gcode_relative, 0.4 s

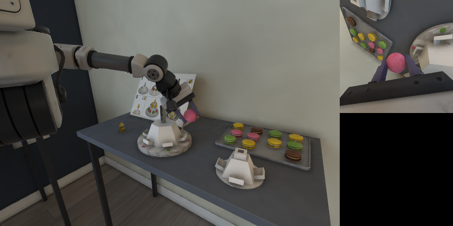R 688 -137 1003, 46 -35 -82, -34 78 -52, 47. Base. Camera 104 -311 1225, 87 38 -32, 39 -92 -5

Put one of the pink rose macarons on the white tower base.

G91 G1 X-12.5 Y49.5 Z6.6 A9.2 B-6.7 C-12.7 S42.1
